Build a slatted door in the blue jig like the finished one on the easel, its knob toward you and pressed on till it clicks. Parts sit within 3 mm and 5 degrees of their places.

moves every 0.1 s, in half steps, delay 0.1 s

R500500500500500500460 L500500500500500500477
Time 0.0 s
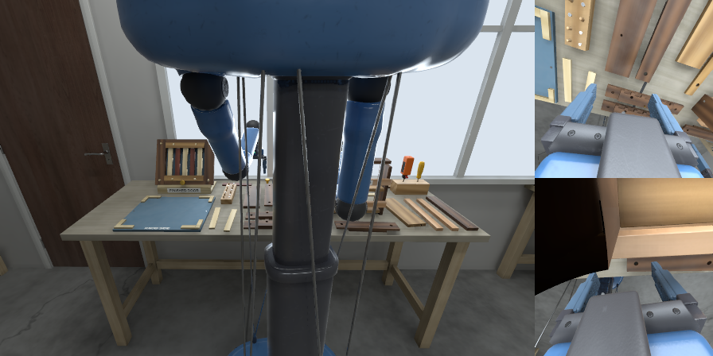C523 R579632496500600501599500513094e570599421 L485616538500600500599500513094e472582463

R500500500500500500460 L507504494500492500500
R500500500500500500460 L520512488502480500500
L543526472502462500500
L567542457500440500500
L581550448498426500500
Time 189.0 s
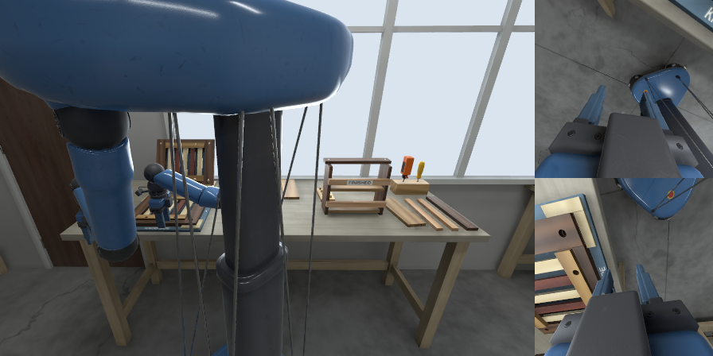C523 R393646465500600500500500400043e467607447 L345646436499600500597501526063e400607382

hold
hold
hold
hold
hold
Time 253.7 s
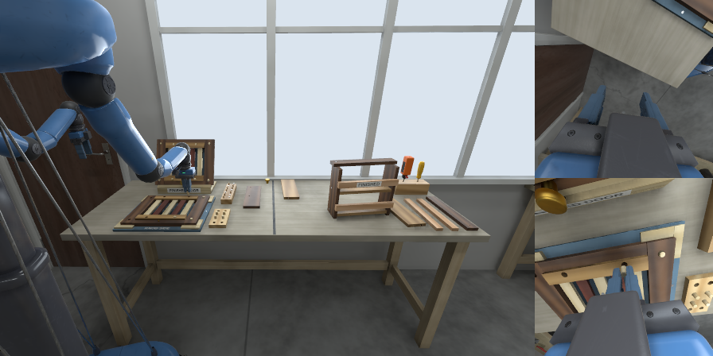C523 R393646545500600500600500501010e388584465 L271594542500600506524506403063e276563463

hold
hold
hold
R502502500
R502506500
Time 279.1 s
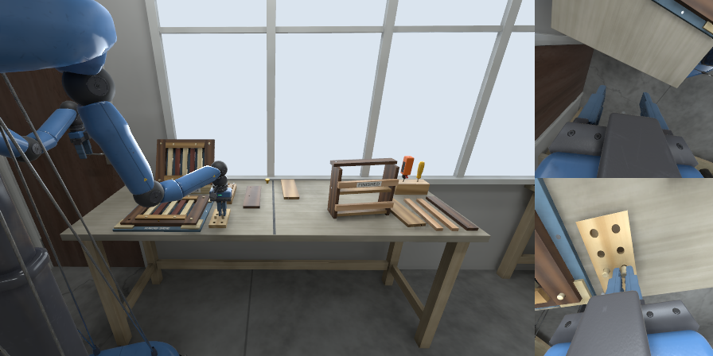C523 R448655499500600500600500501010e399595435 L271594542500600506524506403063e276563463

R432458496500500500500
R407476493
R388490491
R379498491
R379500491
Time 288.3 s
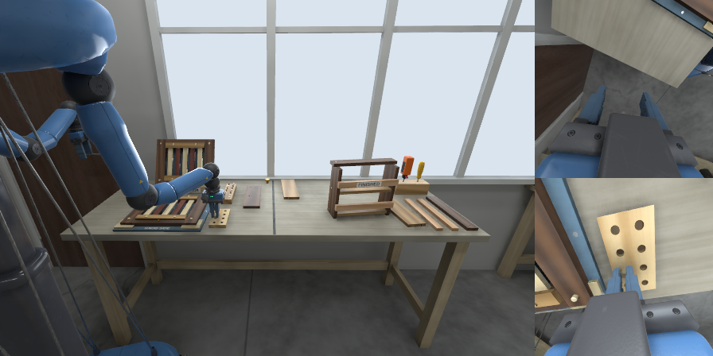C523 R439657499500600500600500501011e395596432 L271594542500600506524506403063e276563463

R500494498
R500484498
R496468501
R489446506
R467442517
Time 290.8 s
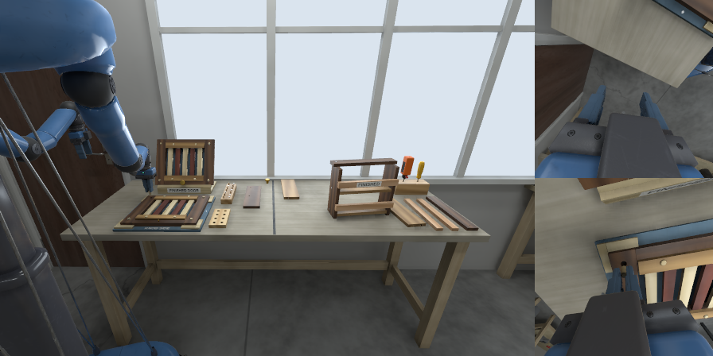C523 R339647547500600500600500501010e366577472 L270594542500600506524506403063e276563463

R502504500
hold
hold
hold
hold
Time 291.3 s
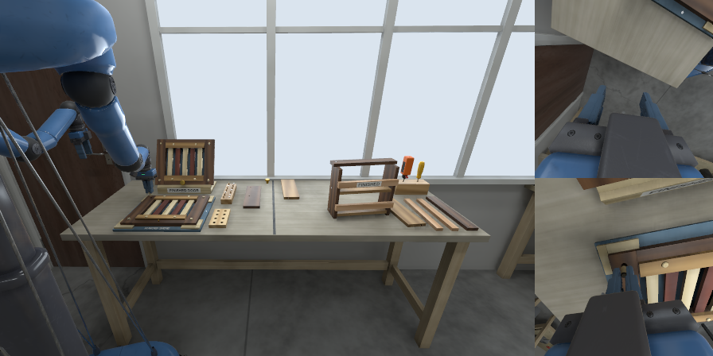C523 R339648547500600500600500501010e366577472 L271594542500600506524506403063e276563463

hold
R502500498
R502504498
R500508500
R500510500
R500510500
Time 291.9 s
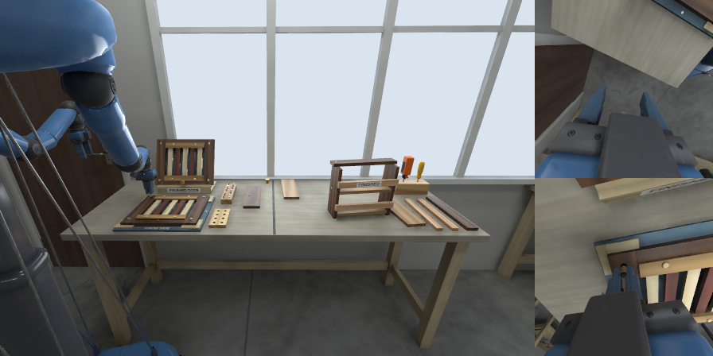C523 R339649546500600500600500501010e366576472 L271594542500600506524506403063e276563463

R500510500
R500510500
R500510500
R500510500
R500508500
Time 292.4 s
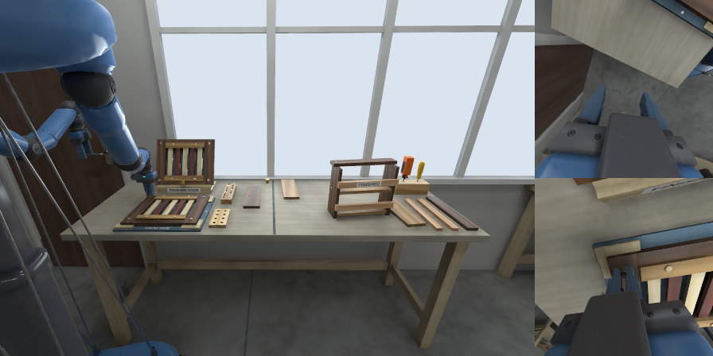C523 R339652547500600500600500501010e366576473 L271594542500600506524506403063e276563463

R500508500
R500508500
R500510500
hold
hold
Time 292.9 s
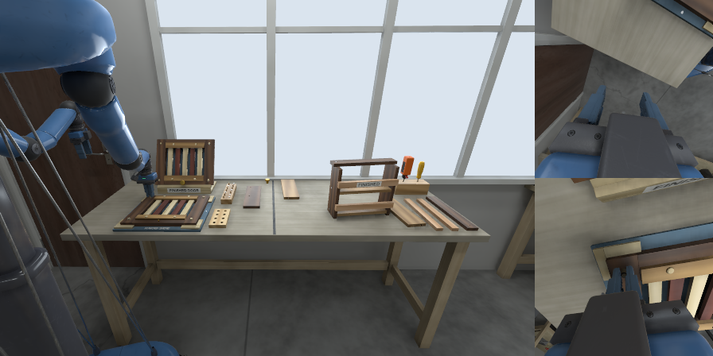C523 R339654547500600500600500501010e365575474 L271594541500600506524506403063e276563463

hold
hold
hold
hold
R500498500502500500514
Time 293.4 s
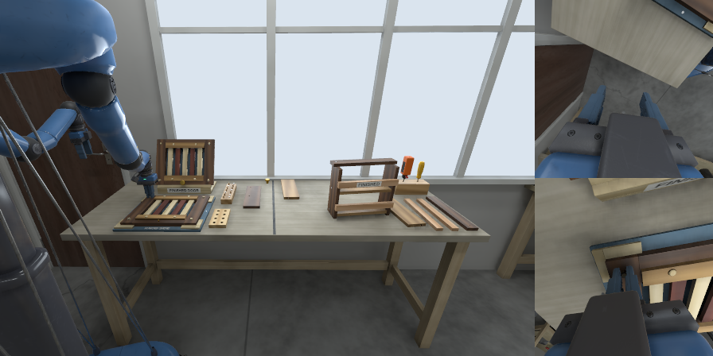C523 R339655546500600499600500501010e365575474 L271594542500600506524506403063e276563463

hold
hold
hold
hold
hold
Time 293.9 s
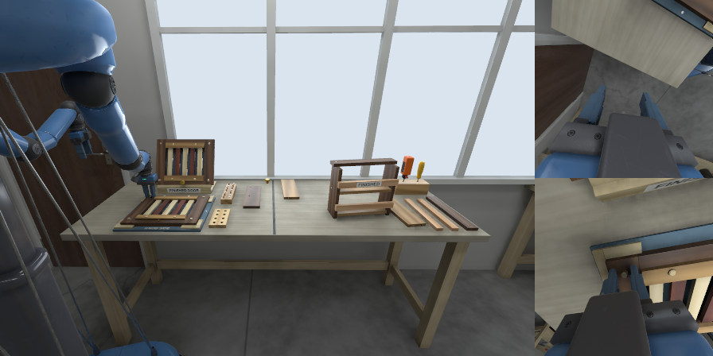C523 R339655547500600500600500501024e365575474 L271594542500600506524506403063e276563463

R500494498
R502486498
R507478496
R525468491
R549466479
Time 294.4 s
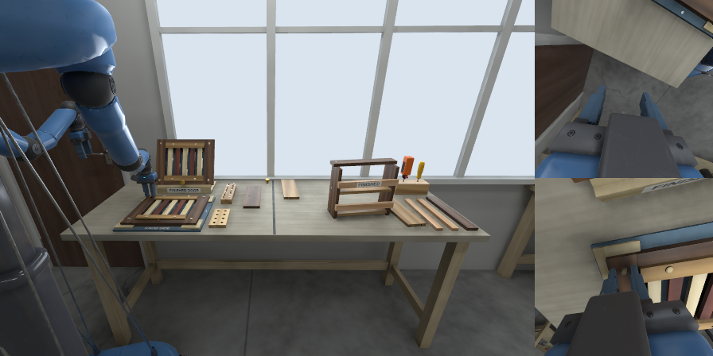C523 R340653546500600500600500501024e366577472 L271594542500600506524506403063e276563463

R576474465
R599486456
R608496452
R610498452
R608498452
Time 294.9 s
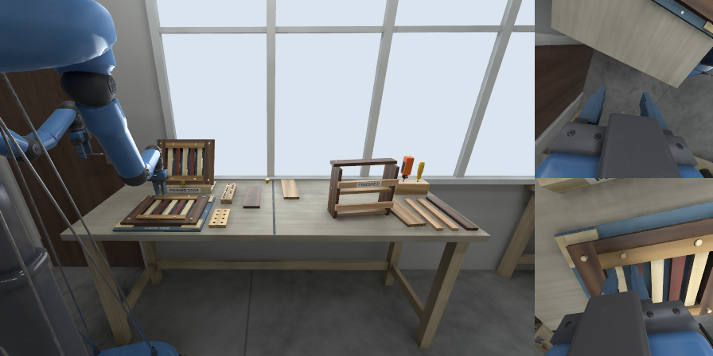C523 R361647538500600501600500501024e377587459 L271594542500600506524506403063e276563463

R608498452
R608498452
R608498452500500500500
R608498452
R610498452
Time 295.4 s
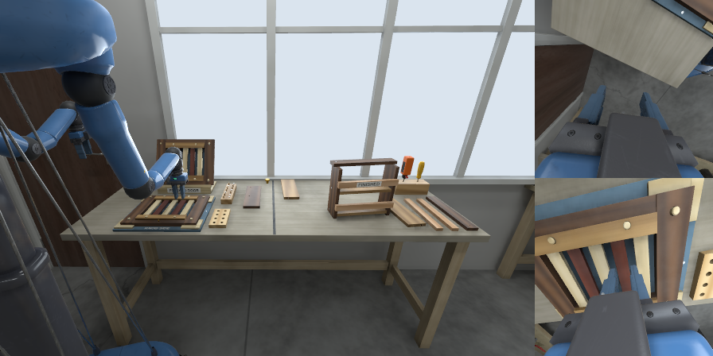C523 R391646525499600501600501501024e387593445 L271594542500600506524506403063e276563463

R610498452
R609498454
R608498452
R608498452
R605500455
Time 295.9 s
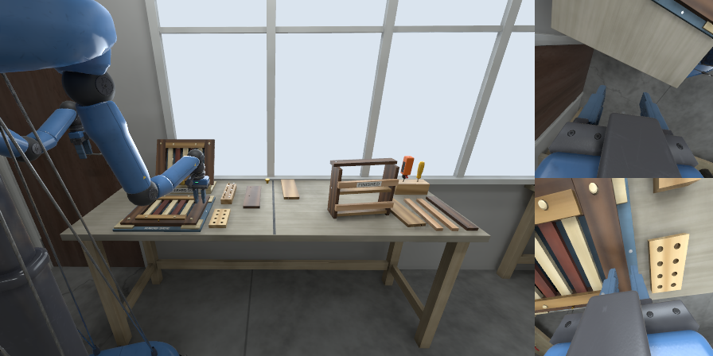C523 R421646512499600501600501501024e393595438 L271594542500600506524506403063e276563463

R592504462
R569512471
R543518483
R519518492
R504512499
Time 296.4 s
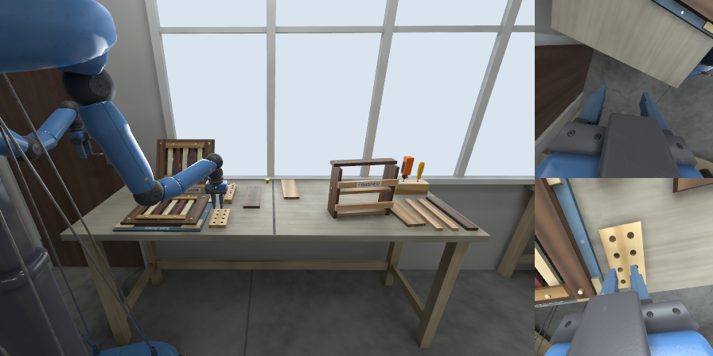C523 R443648503499600501600501501024e399595437 L271594542500600506524506403063e276563463

hold
R500500500
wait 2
R500500500500500500540
R500500500500500500540
R500500500500500500540
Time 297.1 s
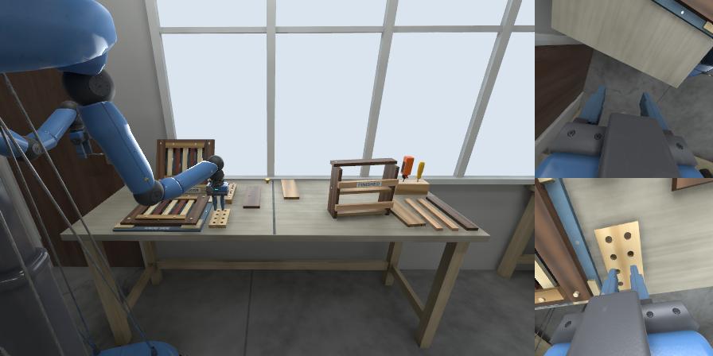C523 R444650503500600500600500501024e399595437 L271594542500600506524506403063e276563463

R500500500500500500540
R500498500500500500540
R500498500500500500540
R500500500500500500537
hold
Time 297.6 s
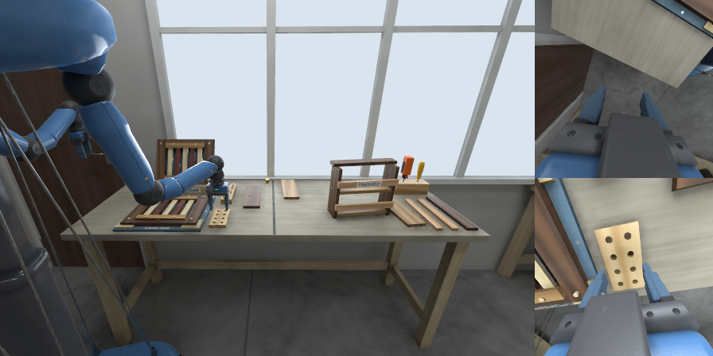C523 R444650503500600500600500501064e399595437 L271594542500600506524506403063e276563463

hold
hold
hold
hold
hold
R500508500
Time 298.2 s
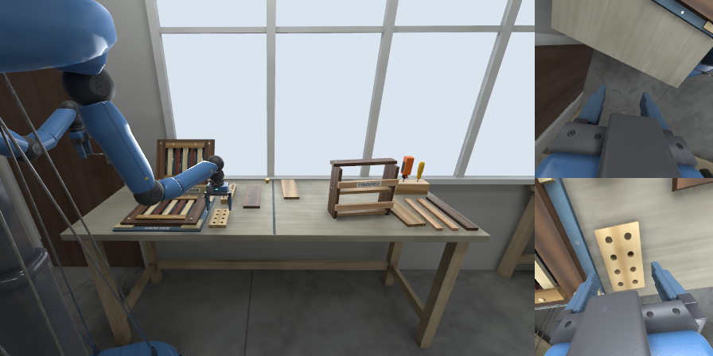C523 R444650503500600500600500501094e399595437 L271594542500600506524506403063e276563463

R500520500
R500532498
R500542500
R500544500
R500540500
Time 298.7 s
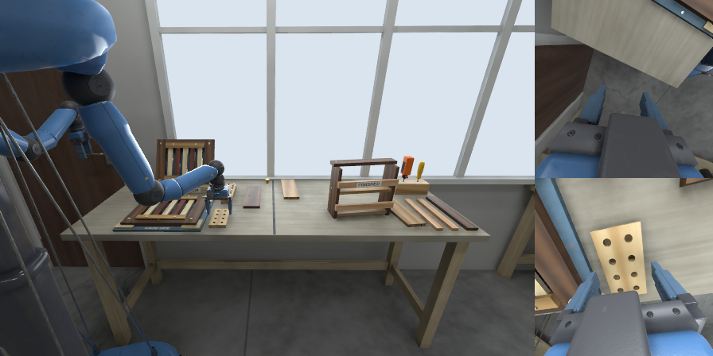C523 R444655503500600500600500501094e399595437 L271594542500600506524506403063e276563463

R500530500
R500518500
R500506500
hold
hold
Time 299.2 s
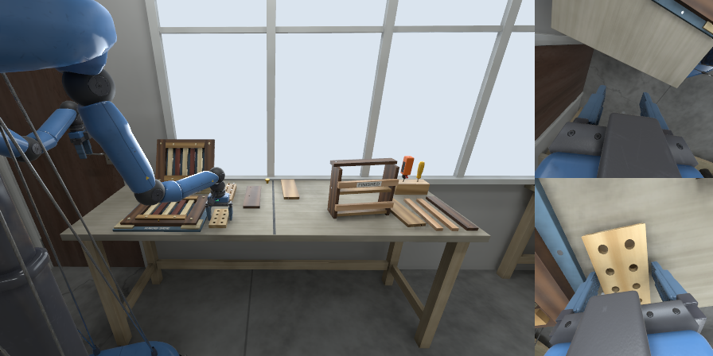C523 R444664504500600500600500501094e399594438 L271594542500600506524506403063e276563463

R500500498500500500460
R500500498500500500460
R500500500500500500460
hold
R500498500500500500460
R500498500500500500490
R500496500500500500490 L500496500
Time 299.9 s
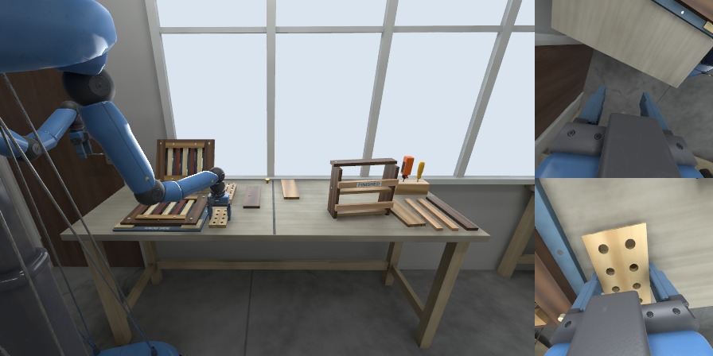C523 R444664503500600500600500501080e399594438 L271594542500600506524506403063e276563463

R500488500500500500490 L502492502504500501500
R500470500 L504488501506500501500
R502442500 L506488501506500501500
R505420505 L506488501506500501500
R515406515500504500500
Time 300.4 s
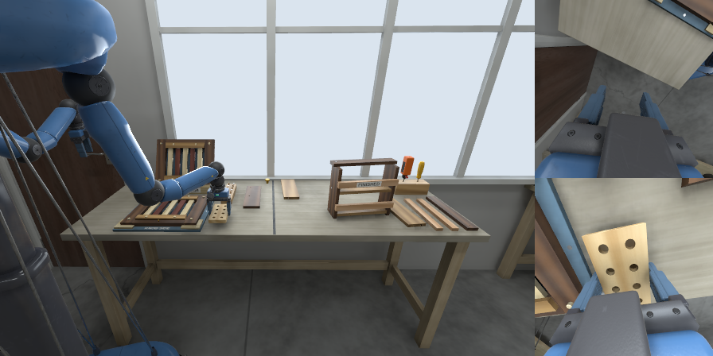C523 R444655504500600500600500501079e399594437 L272592542499599510524510403063e276564463

R527404529500506500500
R539406541498508500500
R547410549498510500500
R550412553500512500500 L500500500
R550412553502510500500
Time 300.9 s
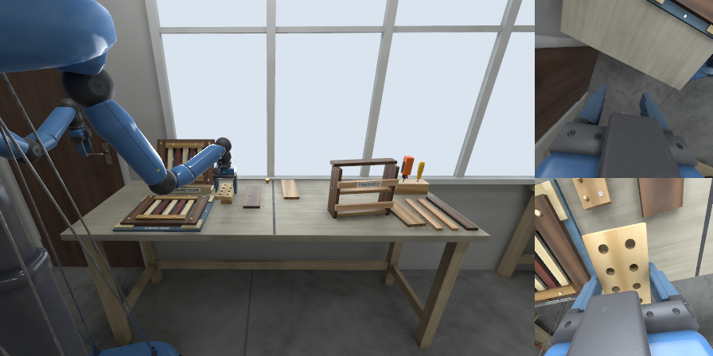C523 R453629514500600500600500493079e407590448 L272591542499599511524511404063e277564462

R550412553505510497500
R551412555510510492500
R551412555512512491500
R550412553511512494500
R550414551507510494500
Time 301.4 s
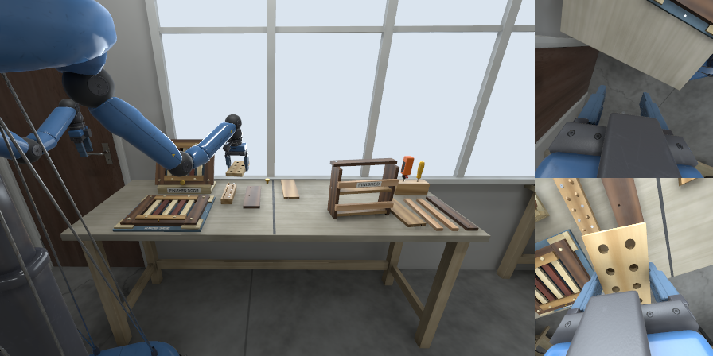C523 R467605529505600507598496483079e419578464 L272591542499599511524511404063e277564462

R542426544505508497500
R529446533503506497500
R518468519
R508486507502502500500
hold
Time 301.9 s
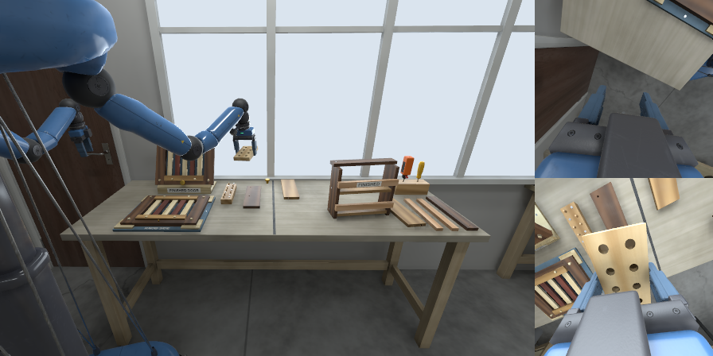C523 R475591538508599510597495477079e427565474 L272592542499599511524511404063e277564462

R498498498
hold
hold
B499497501
B498492502
